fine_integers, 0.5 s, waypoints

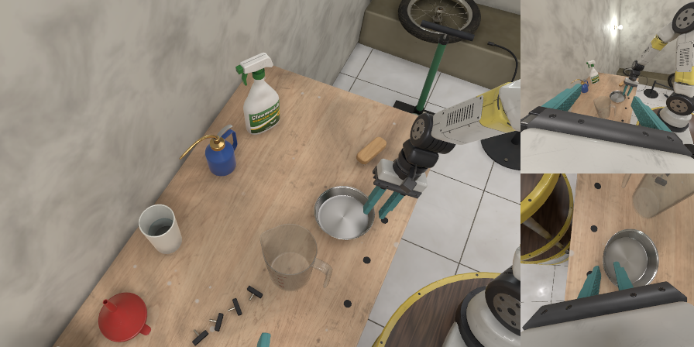R 411 -276 58, 22 35 -91, 90 28 32, 30. L 385 184 488, 36 -85 -39, -93 -27 -27, 110. Camera 354 292 1112, 29 -43 -85, -88 -47 -6
41124,-27588,5793,-17491,-24951,-6588,3019,38454,18421,48833,16949,-15274,13738,11000

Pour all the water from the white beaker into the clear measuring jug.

50547,-24040,9688,-19710,-21470,-8679,7019,38483,18431,48824,16947,-15276,13751,11000
